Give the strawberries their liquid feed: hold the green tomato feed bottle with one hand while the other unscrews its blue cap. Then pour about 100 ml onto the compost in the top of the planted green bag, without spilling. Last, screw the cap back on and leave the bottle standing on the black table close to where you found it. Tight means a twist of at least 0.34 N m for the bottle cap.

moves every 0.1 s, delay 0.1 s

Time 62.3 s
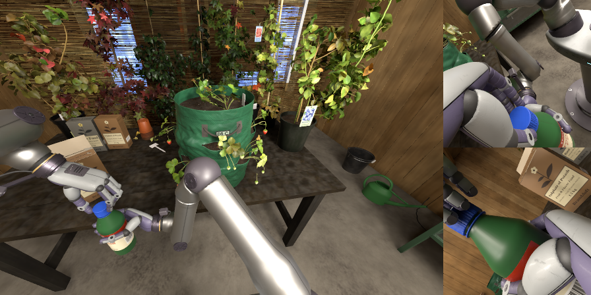C536 R408630306435480427426496567041t518525635i526587637m506579637r485582633 L414605315497600494402496482035t522476637i525423639m506424638r486430634

Lt496511499i501489499m500488500r499485500
Lt497513499i501486499m500484500
Lt498512500i501487500m500486500r498483500
Lt499507500m500493500
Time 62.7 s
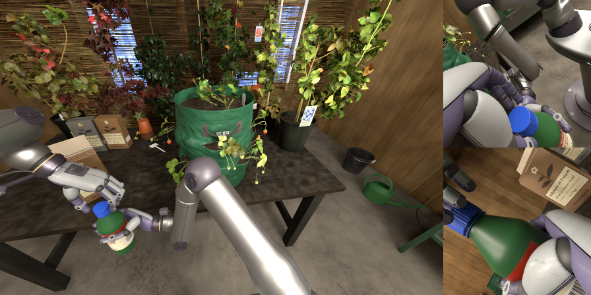C536 R408630306435480427426496567041t518525635i526587637m505579637r485582633 L414605315497600494402496483064t518489637i526409638m506408638r485413634

Lt499503500
hold
hold
hold
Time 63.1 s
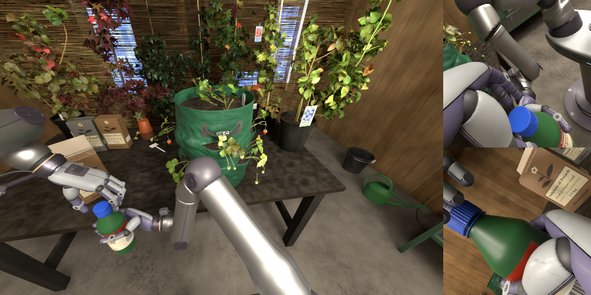C536 R408630306435480427426496567041t518525635i526587637m506579637r485582633 L414605315497600494402496483070t517492637i526406638m505405638r484405634

hold
hold
hold
hold
